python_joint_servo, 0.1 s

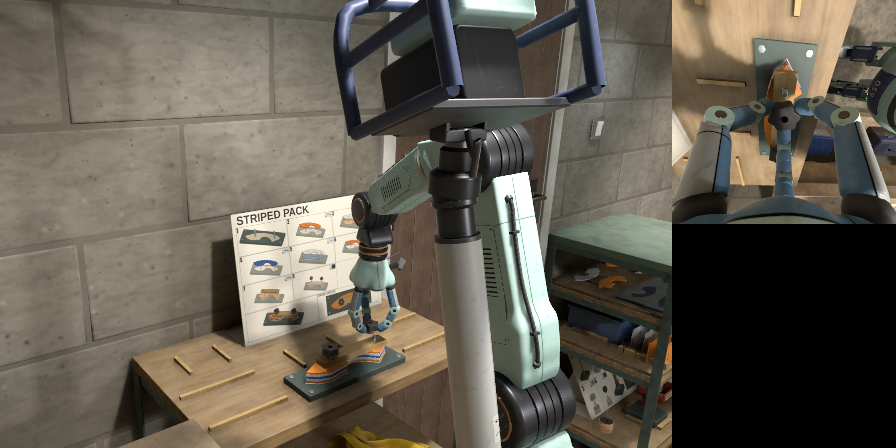R joints 19 -2 114 4 58 -167, 350 -118 945, -1 0 -100, -83 56 1, 28, tips 0 -22 146, 19 11 146, -20 11 146. Torso joints 140. Base. Camera -340 767 1480, 64 -72 -27, -74 -67 2
arm.servo_j([0.336, -0.039, 1.984, 0.078, 1.015, -2.921])
arm.gripper.move(0.028)
arm.move_thumb(0.000, -0.022, 0.146)
arm.move_index(0.019, 0.011, 0.146)
arm.move_middle(-0.020, 0.011, 0.146)
torso.move(0.140)
base.move(0.000, 0.000, 0.000)

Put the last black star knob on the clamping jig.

arm.servo_j([0.340, -0.039, 1.984, 0.078, 1.015, -2.923])
arm.gripper.move(0.013)
arm.move_thumb(0.000, -0.002, 0.136)
arm.move_index(-0.006, -0.002, 0.131)
arm.move_middle(0.004, -0.004, 0.131)
